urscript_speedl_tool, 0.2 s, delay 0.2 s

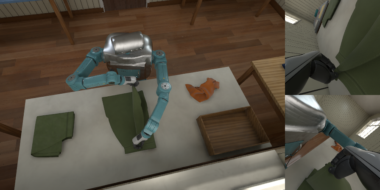R -41 1030 600, 16 98 9, 96 -18 20, 0, tips 13 45 121, 17 58 125, 4 57 124. L 18 1125 180, 20 92 -34, 95 -9 31, 0, tips 17 -41 123, 21 -57 125, 4 -54 124. Base. Camera 1208, 2 89 45, 100 -3 0

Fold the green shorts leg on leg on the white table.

speedl(in_tool([0.000, 0.000, 0.000, 0.00, 0.00, 0.00]), a=5) # right
rq_move(255) # right
set_thumb([0.000, 0.000, 0.000]) # right
set_index([0.000, 0.000, 0.000]) # right
set_middle([0.000, 0.000, 0.000]) # right
speedl(in_tool([0.000, 0.000, 0.000, 0.00, 0.00, 0.00]), a=5) # left
rq_move(255) # left
set_thumb([0.000, 0.000, 0.000]) # left
set_index([0.000, 0.000, 0.000]) # left
set_middle([0.000, 0.000, 0.000]) # left
set_base([0.016, -0.067, 0.00])
